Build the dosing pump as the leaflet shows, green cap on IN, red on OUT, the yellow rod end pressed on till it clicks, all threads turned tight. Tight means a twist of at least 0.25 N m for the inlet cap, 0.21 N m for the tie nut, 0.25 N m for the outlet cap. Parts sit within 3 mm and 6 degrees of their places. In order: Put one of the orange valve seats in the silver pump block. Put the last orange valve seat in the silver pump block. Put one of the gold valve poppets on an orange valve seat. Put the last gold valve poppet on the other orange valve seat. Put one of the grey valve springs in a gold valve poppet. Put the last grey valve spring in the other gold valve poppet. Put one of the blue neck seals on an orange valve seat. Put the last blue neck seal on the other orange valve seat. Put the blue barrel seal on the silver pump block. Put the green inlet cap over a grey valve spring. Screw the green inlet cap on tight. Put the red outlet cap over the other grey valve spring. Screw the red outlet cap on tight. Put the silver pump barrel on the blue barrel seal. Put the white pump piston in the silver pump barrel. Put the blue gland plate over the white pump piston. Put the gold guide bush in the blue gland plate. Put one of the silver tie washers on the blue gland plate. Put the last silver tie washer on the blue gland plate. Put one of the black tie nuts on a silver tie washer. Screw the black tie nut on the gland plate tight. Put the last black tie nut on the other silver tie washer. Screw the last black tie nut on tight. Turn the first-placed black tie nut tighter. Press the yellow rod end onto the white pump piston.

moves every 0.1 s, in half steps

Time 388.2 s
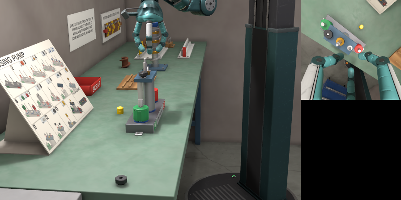C517 R500561601499600499508501600044t500470652i527515652m473516652e552529654

R508536598501528498500t500501500i499500500m501500500
R500540597501528498500t500505499i495497499m505497499
R494542597501528498500t500498501i502501501m498501501
R490540595501528498500i502501501
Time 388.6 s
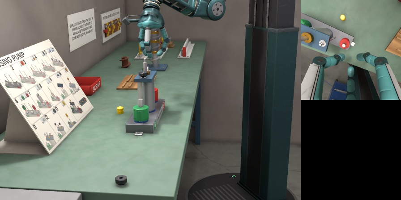C517 R501569622500600499529501596036t500473652i522513651m477513651e562534666

R490538595501528498500
R492536596501528498500
R493534592503528499500
R494532586504526501500
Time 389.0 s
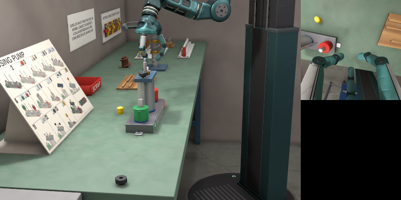C517 R499577643501600499549501587041t500471653i525514652m475514652e569536672

R497524566504518501500
R498516542502512501500
R499510519
R500504506502502501500
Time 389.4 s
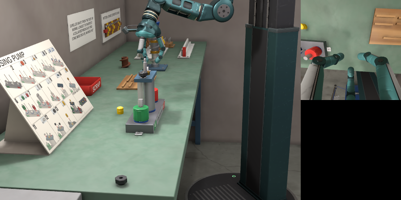C517 R498581653501600499558500582041t500471653i525514652m475514652e573536674

hold
hold
hold
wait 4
B500500503
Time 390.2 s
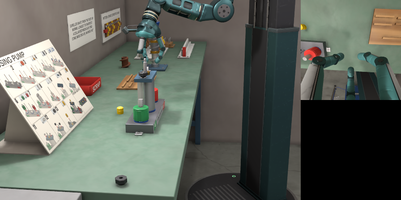C517 R498581653500600500558500582041t500471653i525514652m475514652e573536674

B500500510
B500500521
B500500533
B500500543
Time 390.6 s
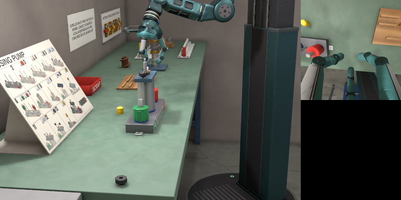C517 R500581648500600500553500585041t500471653i525514652m475514652e573536673

R501498498 B500500552
B500500560
R501500498 B500500567
B500500572
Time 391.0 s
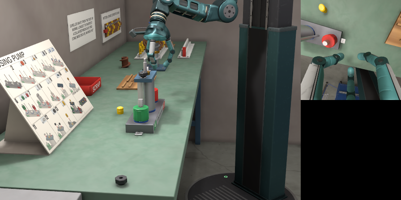C517 R508581630500600500538500593041t500471653i525514652m475514652e575536668

B500500576
B500500579
B500500580
B500500579
